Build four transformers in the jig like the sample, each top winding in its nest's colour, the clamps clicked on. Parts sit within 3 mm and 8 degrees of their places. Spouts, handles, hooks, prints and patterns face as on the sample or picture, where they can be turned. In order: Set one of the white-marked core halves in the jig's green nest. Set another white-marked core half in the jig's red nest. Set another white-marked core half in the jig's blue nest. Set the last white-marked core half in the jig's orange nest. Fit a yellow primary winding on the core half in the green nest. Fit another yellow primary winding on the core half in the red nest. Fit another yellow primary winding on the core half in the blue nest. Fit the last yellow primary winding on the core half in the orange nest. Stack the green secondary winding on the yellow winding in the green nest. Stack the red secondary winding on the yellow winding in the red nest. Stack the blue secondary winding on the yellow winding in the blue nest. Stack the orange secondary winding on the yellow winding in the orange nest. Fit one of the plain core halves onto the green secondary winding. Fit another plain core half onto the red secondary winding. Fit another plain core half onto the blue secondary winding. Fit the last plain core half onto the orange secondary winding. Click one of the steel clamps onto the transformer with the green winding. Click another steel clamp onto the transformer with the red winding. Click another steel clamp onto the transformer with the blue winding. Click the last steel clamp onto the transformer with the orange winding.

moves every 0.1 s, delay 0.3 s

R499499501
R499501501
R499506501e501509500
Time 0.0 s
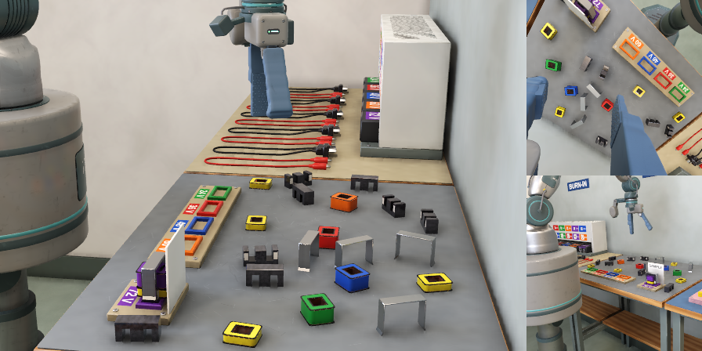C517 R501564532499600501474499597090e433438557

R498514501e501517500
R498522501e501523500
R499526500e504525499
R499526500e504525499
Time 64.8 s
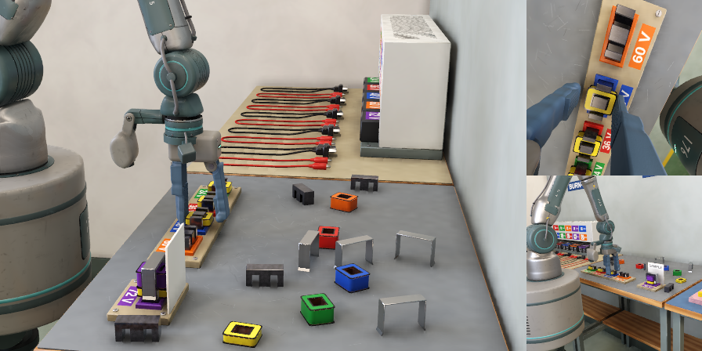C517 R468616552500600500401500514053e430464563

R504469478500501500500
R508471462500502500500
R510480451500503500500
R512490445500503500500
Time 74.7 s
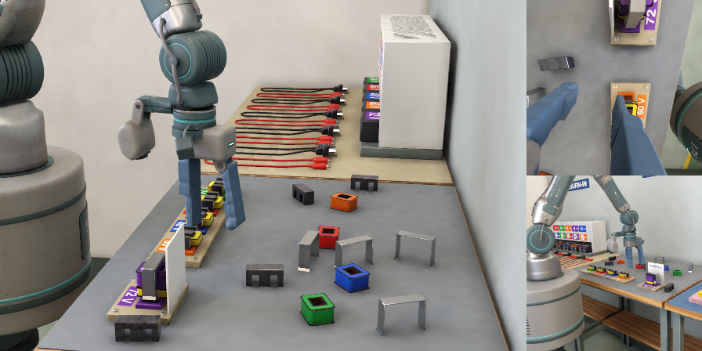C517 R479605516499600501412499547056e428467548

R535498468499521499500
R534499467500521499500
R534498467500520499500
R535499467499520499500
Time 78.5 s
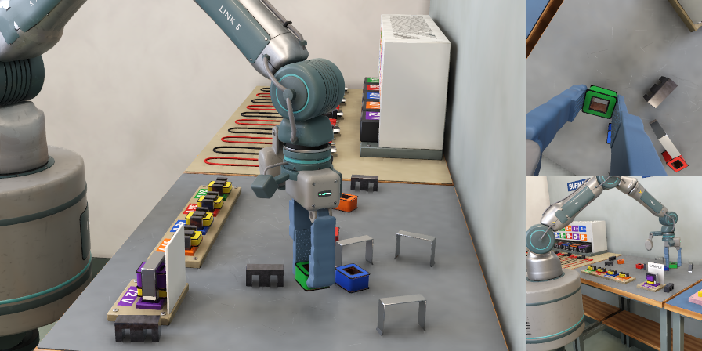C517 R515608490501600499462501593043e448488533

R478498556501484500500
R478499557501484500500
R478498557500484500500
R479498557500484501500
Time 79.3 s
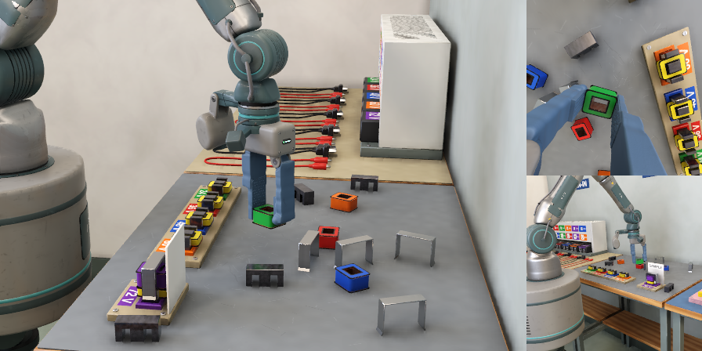C517 R498605535500600499426501567043e437470556

R479498557501484501500
R479498557501484500500
R479498557501484500500
R478499557501484500500
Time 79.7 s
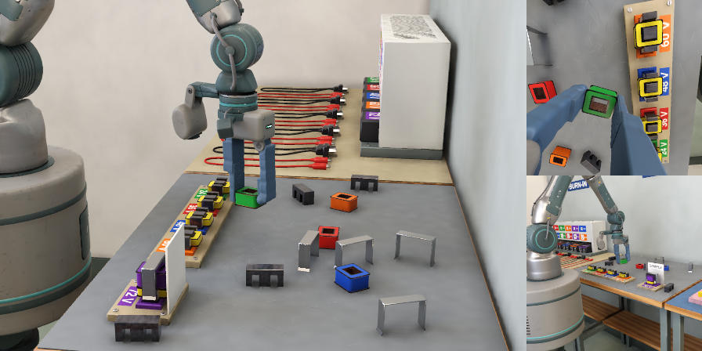C517 R489606557500600499413500549043e432465567

R479500556501484501500
R480500554501485501500
R482502548501487500500
R485503539501490500500
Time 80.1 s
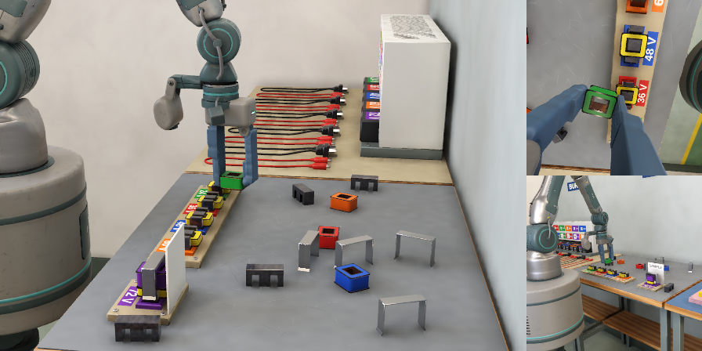C517 R480606579500600499404500528043e427462577

R490505526501494500500
R496505515
R498504506
hold
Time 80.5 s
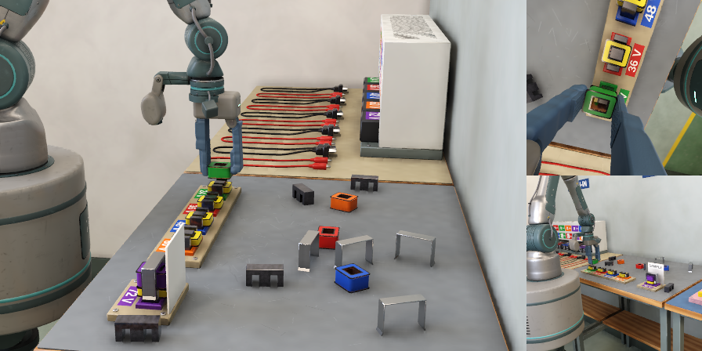C517 R474607595500600499401500514043e425461585

hold
hold
hold
hold
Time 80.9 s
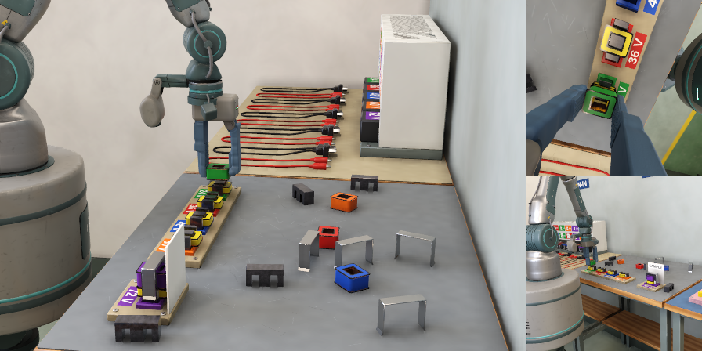C517 R474608596500600500401500514043e426462586

R500502500
R500505501
R500507501
R500506500
R499504500
R499502500
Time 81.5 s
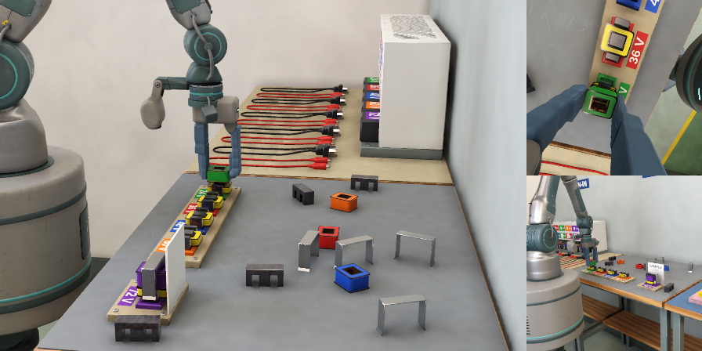C517 R474611597500600500401500514043e428463586

hold
hold
R499500500500500500510
hold
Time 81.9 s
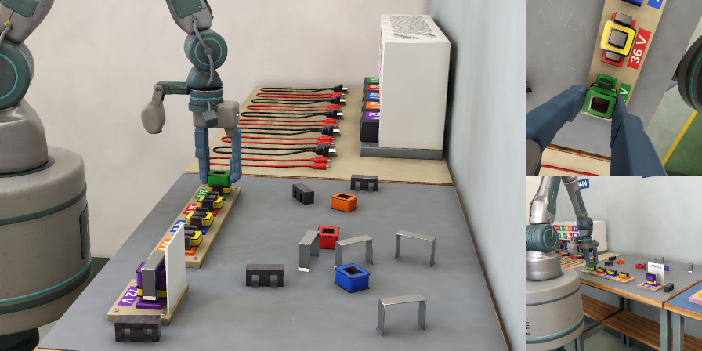C517 R474612597500600500401500514043e429464586

hold
hold
hold
R498497500
R498494500
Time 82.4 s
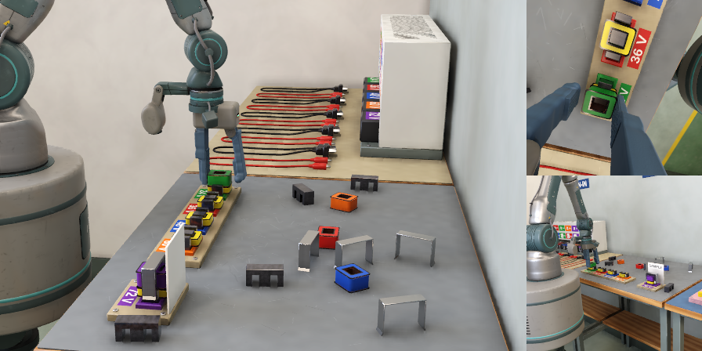C517 R474612597500600500401500514053e430464586

R498487499500501500500
R500480498500504500503
R506474493500510500500
R514474486500517500500
R522482479500520500500
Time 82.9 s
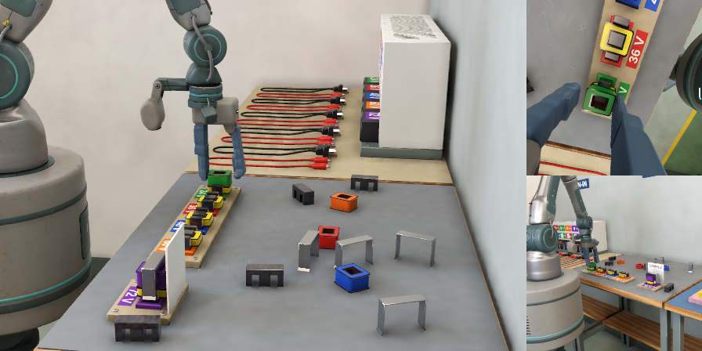C517 R474609596500600500401500515053e427463586

R526492475500521500500
R527498474500521500500
R528499473500521500500
R527498473500521499500
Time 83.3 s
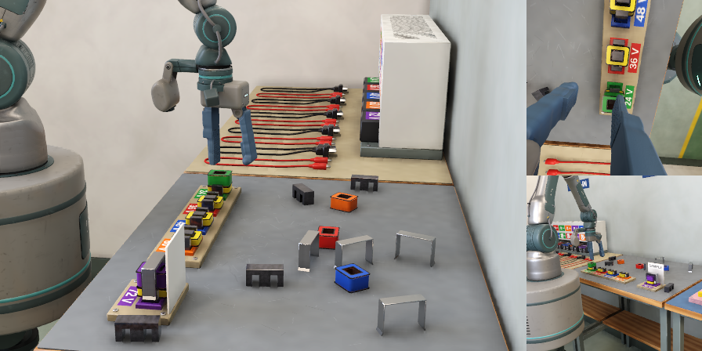C517 R482601589500600500408500540056e424461581

R527499473499521499500
R527499474499521499500
R528499474499521500500
R528498474500521500500
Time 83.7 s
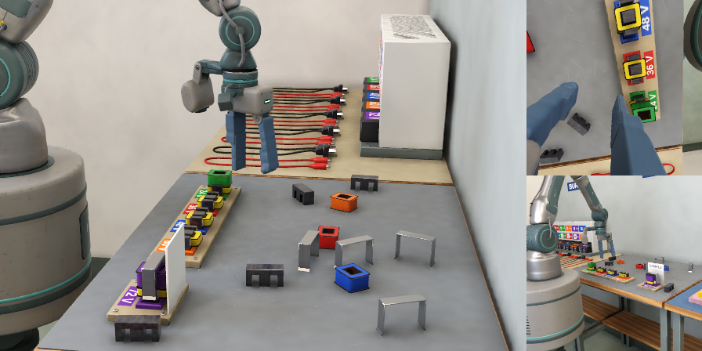C517 R493601579500600500424500565056e431464577

R527499474500520499500
R527499474500520499500
R528499474499521499500
R528498474499521500500
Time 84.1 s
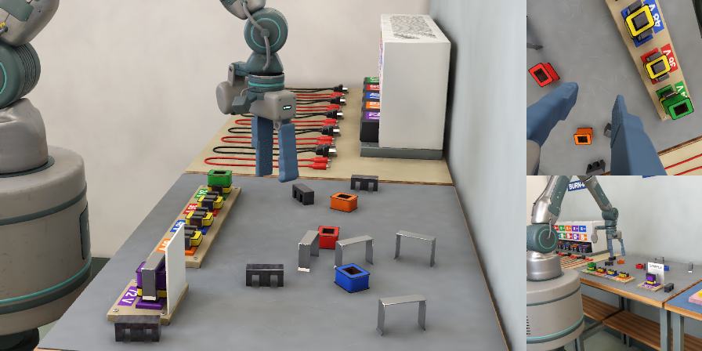C517 R505601568499600500446499584056e438468572

R527499474500521499500
R527498474500521499500
R526500474500521499500
R525506477499520500500
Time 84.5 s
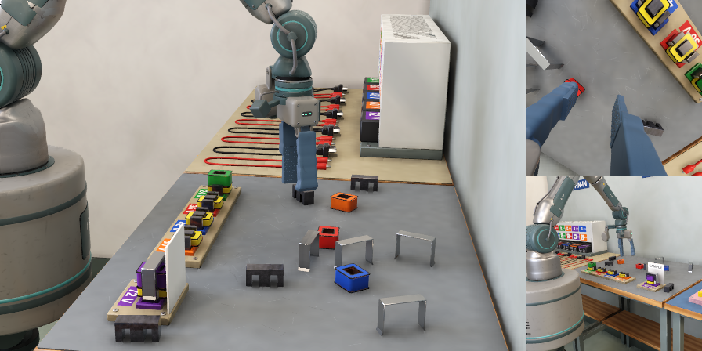C517 R517601558499600500473500596056e445474567

R522514480499520500500
R515521487500517499500
R507523493500514499500
R501520497500509499500
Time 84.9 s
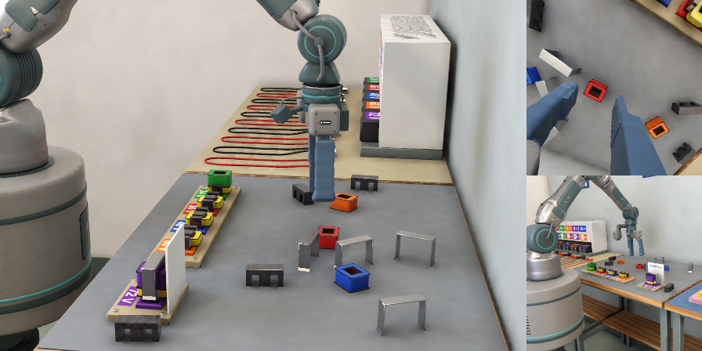C517 R527604548499600500502500600056e453481563

R500514499499505499500
hold
R499501501
hold
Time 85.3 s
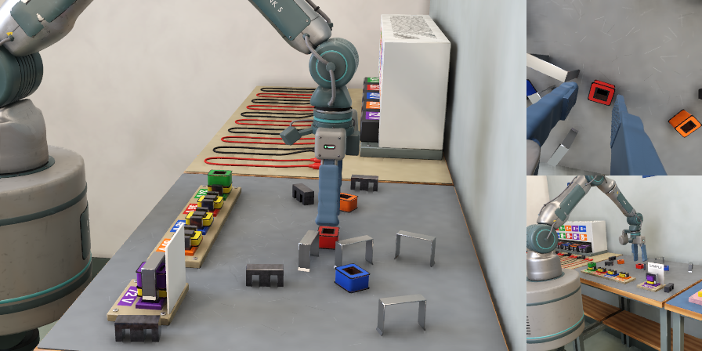C517 R530612546500600500516500599056e457486561

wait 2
R499507501
R499515501
R498519501
R499515501500500500491
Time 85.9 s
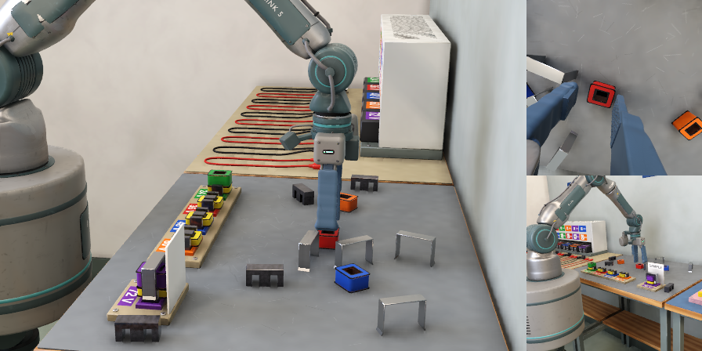C517 R529613546500600500516500599056e458486561

R498507500
R499502499
hold
hold
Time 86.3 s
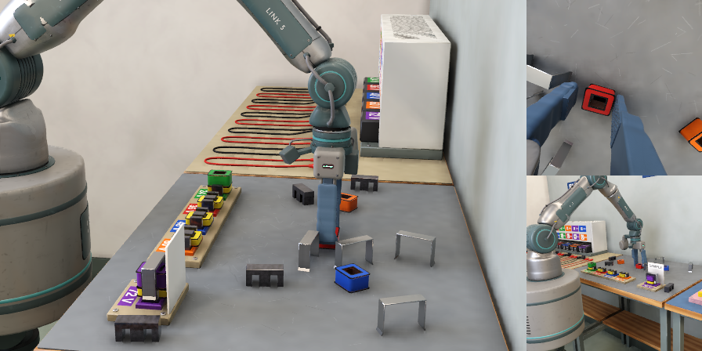C517 R529620546500600500516500599055e461490560

hold
R498498500500500500489
hold
hold
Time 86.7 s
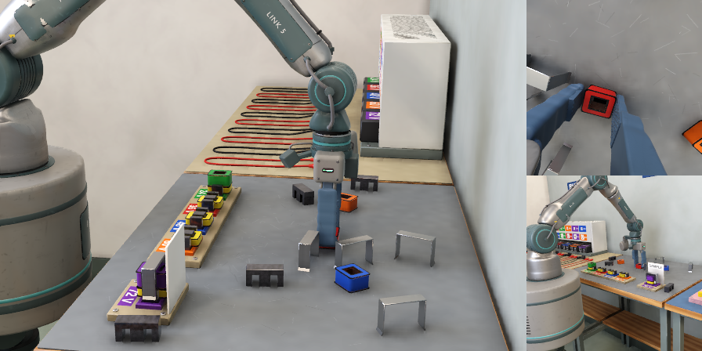C517 R529620546500600500516500599047e461490560

hold
R499493501
R499484501500499499504
R498473502500495500500
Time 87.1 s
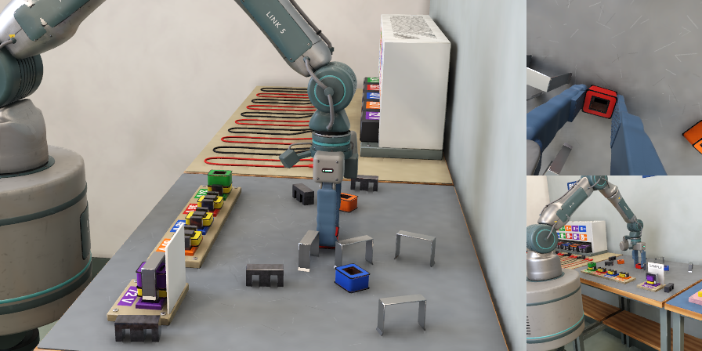C517 R529620546500600500516500599043e461490560

R495467503500488500500
R489468506500482500500
R481476509500479500500
R475485512499479500500
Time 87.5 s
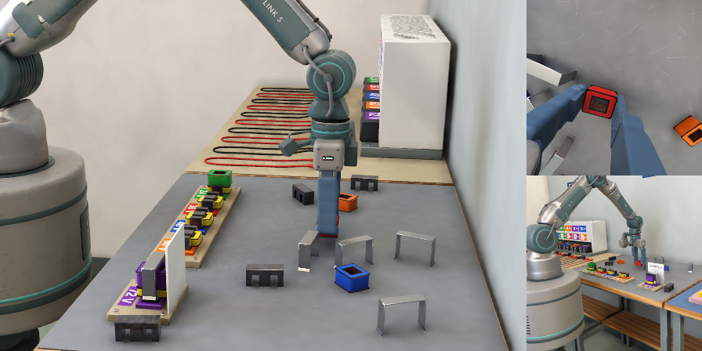C517 R529612546500600500509500600043e457486561

R472493514499479501500
R470497515500479501500
R470499515500479501500
R470498515500479500500
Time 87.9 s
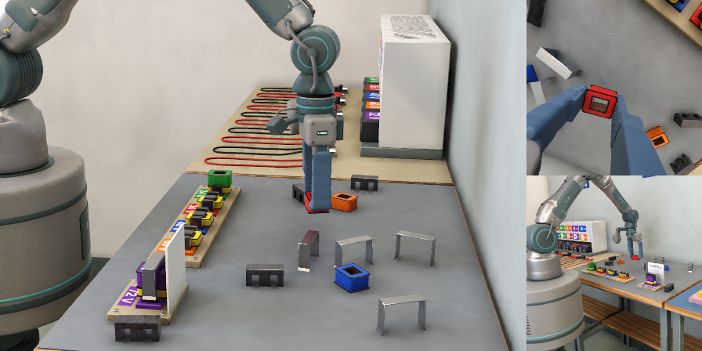C517 R522606550501600500484501599043e451479563

R470498516500479500500
R470498515500479500500
R470499515500479501500
R470499515500479501500
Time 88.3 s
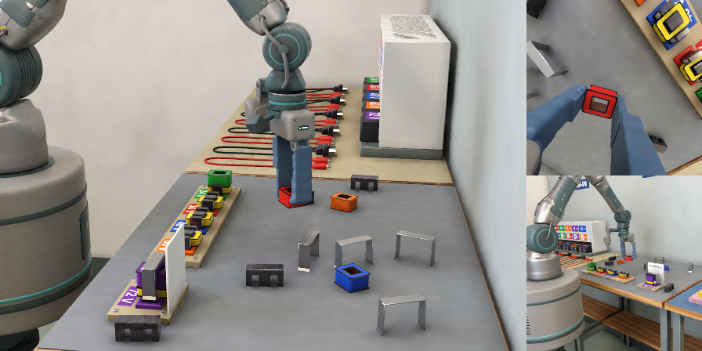C517 R509605556501600500452501588043e442472566

R470499515500479501500
R470499515500479500500
R470498515500479500500
R470498516500479500500
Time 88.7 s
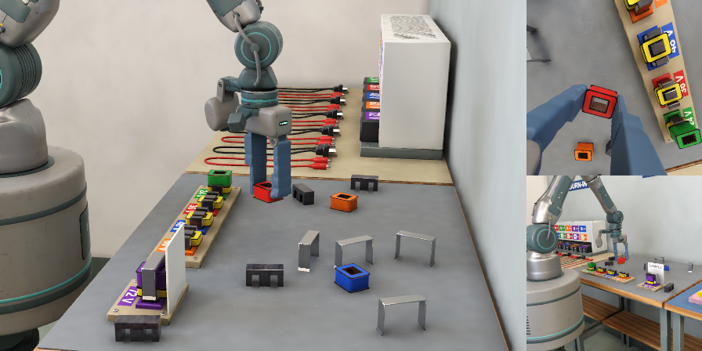C517 R498606561500600500431500572043e438468568

R470498515500479500500
R470499515500480501500
R470499515500480501500
R473500514500481500500
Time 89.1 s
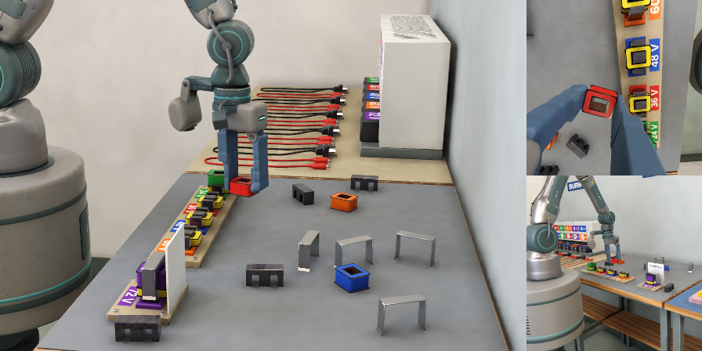C517 R487605567501600500413501549043e431464571

R476502512500483500500
R481504509500488500500
R487507506500493501500
R493506503500496500500
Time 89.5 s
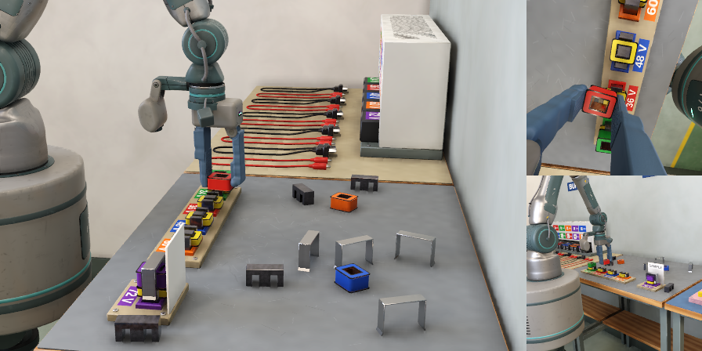C517 R474606573501600500402501521043e424460574

hold
hold
hold
hold
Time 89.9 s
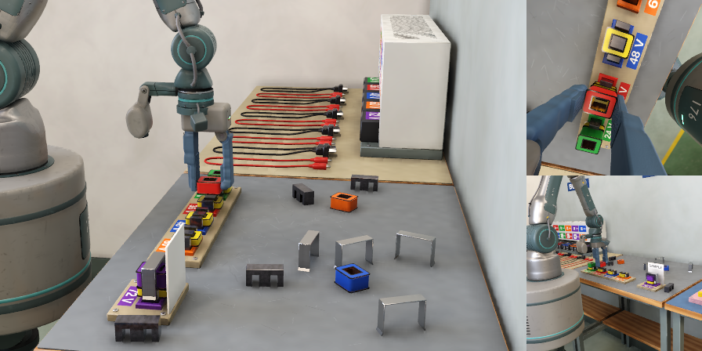C517 R471608574500600500401500513043e424461575

hold
R499502501500501500500
R499505501
R499507501
R499506500
R499504500
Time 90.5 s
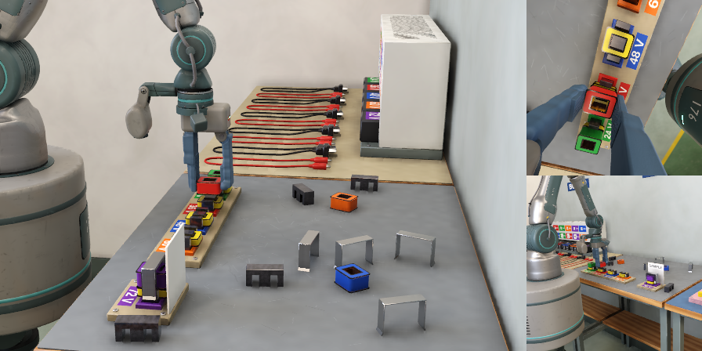C517 R471609574500600500401500514043e425461575

R499502500
hold
hold
R499499500500500500510
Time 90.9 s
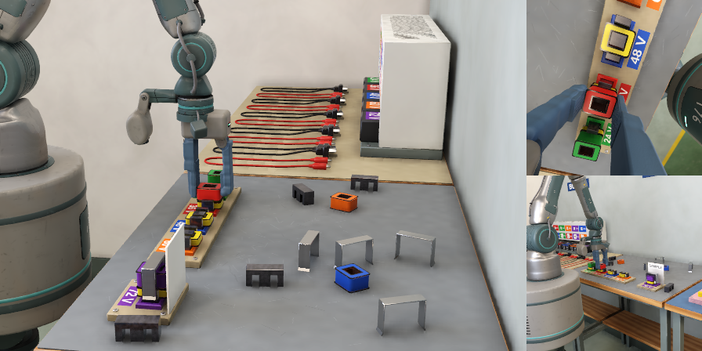C517 R471612574500600500401500514043e427462575

hold
hold
hold
hold
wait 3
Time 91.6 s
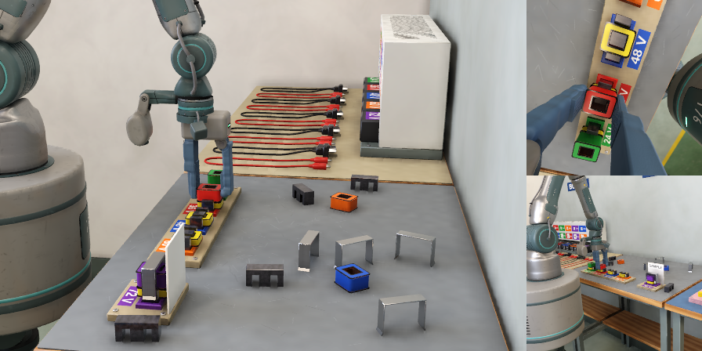C517 R471612574500600500401500514043e428462575

R499499501
R498498501
R497495501
R497488500
R500481498500501500503
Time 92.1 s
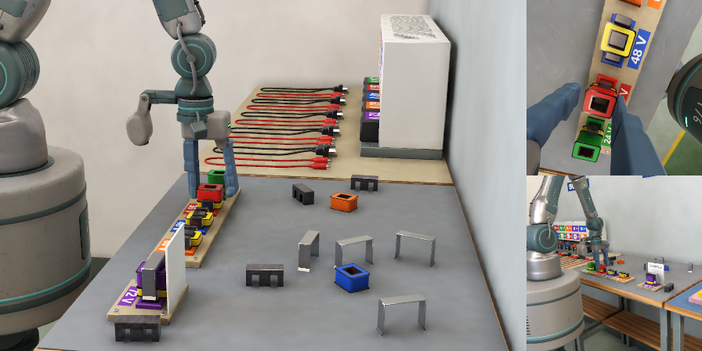C517 R471612574500600500401500514053e428462575

R508475489500504500500
R518474478500507500500
R528481466500511500500
R534491460500514500500
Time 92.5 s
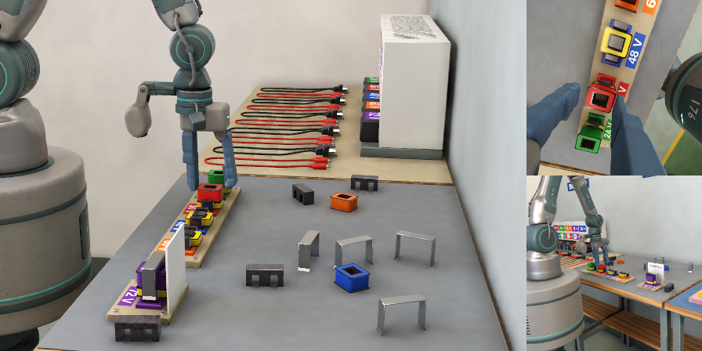C517 R472606573500600500401500516056e422460574

R537498457500516500500
R537499456499516500500
R536498456499517500500
R536498456499517499500
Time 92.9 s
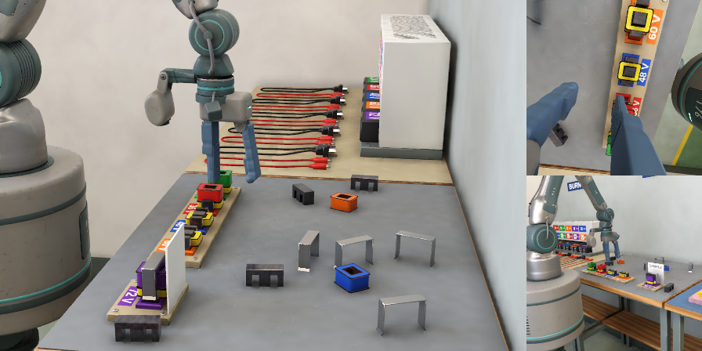C517 R485601558500600501406499533056e426462568

R537499456499516499500
R537499456499516499500
R537499457499516499500
R537499457499516499500
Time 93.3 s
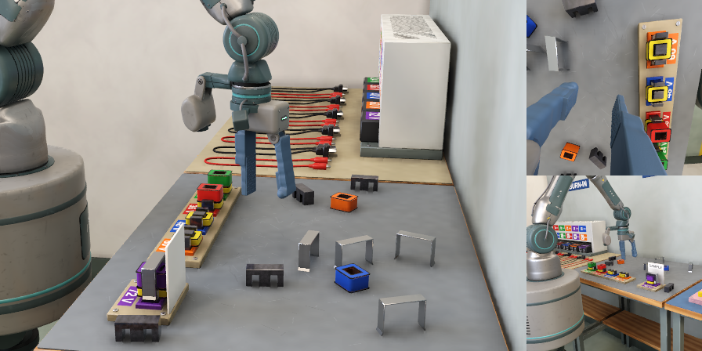C517 R500601541499600501416499554056e436468560

R537499457499516499500
R537501457499516499500
R535506459499516499500
R532513462499515499500
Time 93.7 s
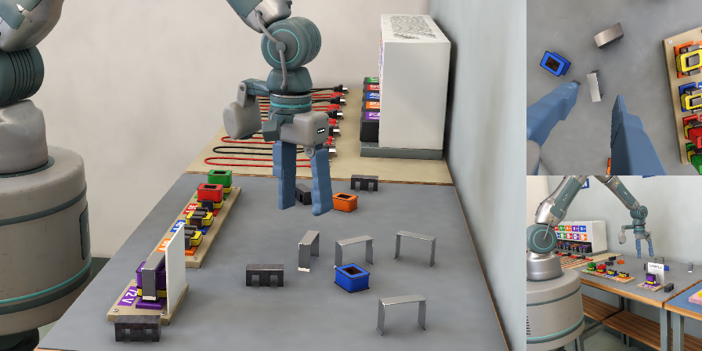C517 R514601526500600501428499569056e443475553

R524520471499513499500
R516524481500510499500
R507521492500506499500
R502514498
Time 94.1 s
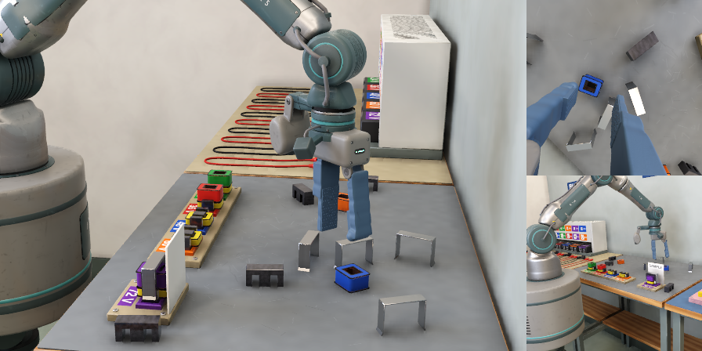C517 R528605509500600500445500583056e453487544

R500506501
hold
hold
hold
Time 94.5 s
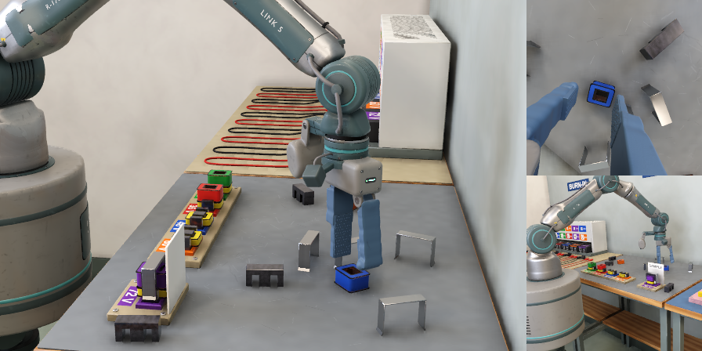C517 R531613506500600500451500587056e458496540

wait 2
R498507500500501500500
R498515500
R498519500
R499514500499500500491
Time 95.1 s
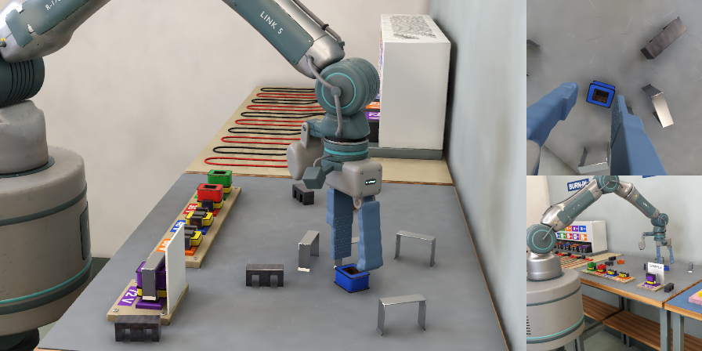C517 R531614506500600500451500587056e459496540

R499508500
R500502499
hold
hold
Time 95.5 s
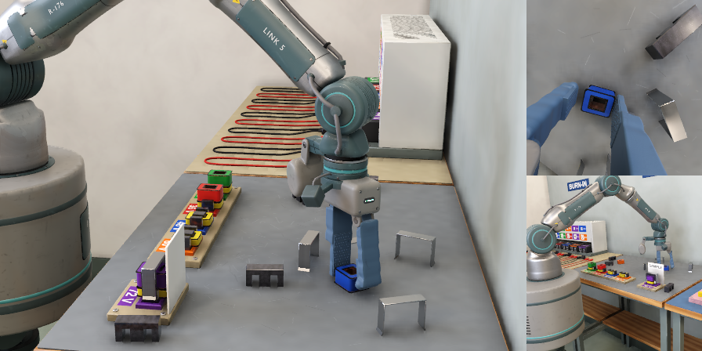C517 R531620506500600500452500588050e461500539

hold
R499498501500500500489
hold
hold
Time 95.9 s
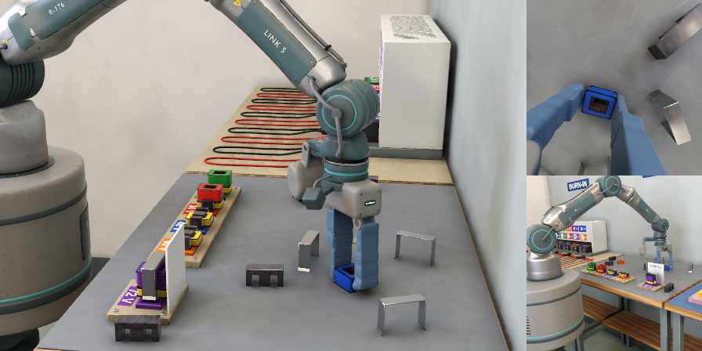C517 R531621505500600500452500588047e461500539

hold
R499494500
R499485500500500500504
R497472502500499499500
R493459505500497499500
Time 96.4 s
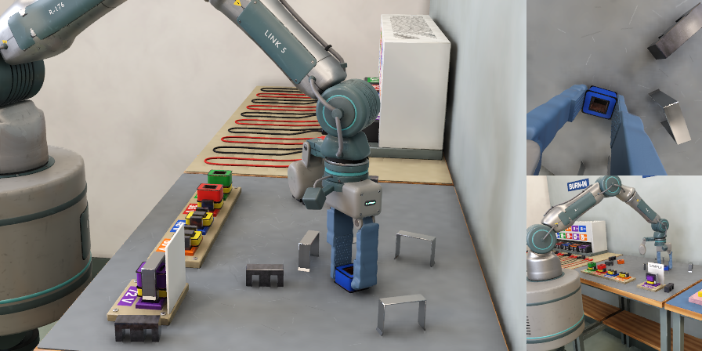C517 R531620505500600500452500588043e461500539

R482461513500493500500
R468475524500487501500
R457491533500482501500
R453497536500481501500
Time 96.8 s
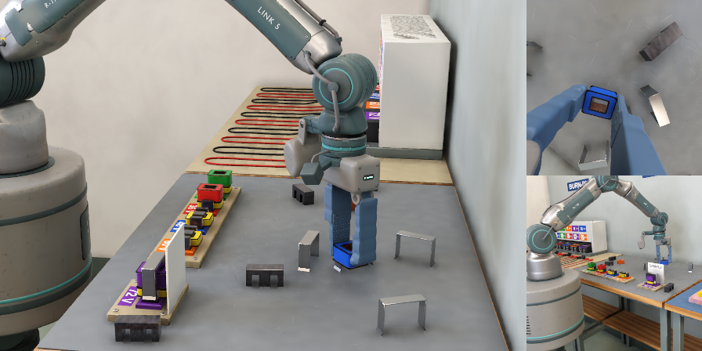C517 R529607507501600500448501585043e455491542

R453499536500481501500
R453499535500481501500
R453499535501480501500
R453498535501480500500
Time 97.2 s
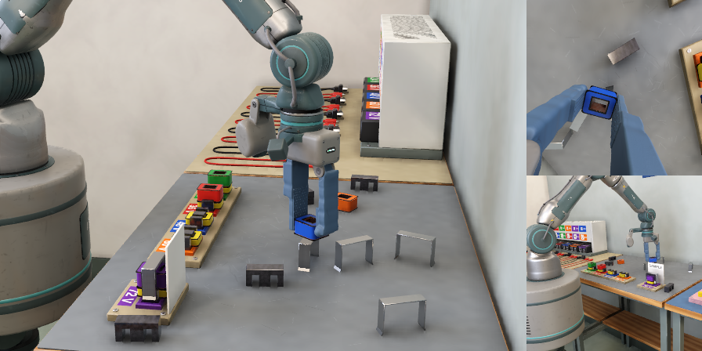C517 R511605520500600499428501570043e445478549

R454498535500481500500
R454498535500481501500
R454499535500481501500
R454499534500481501500
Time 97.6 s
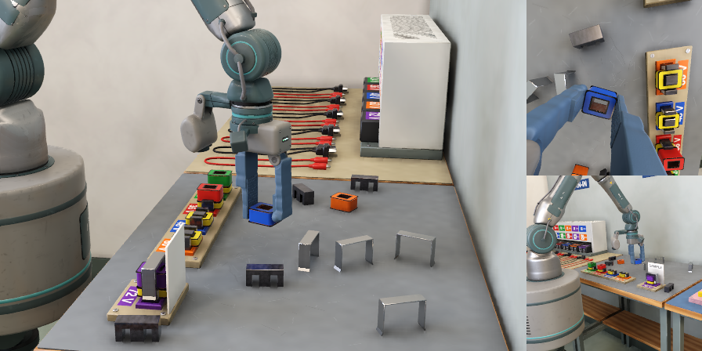C517 R493605534501600500412501547043e434468556

R458500531500483501500
R464502526501486501500
R474505519501490501500
R485506511
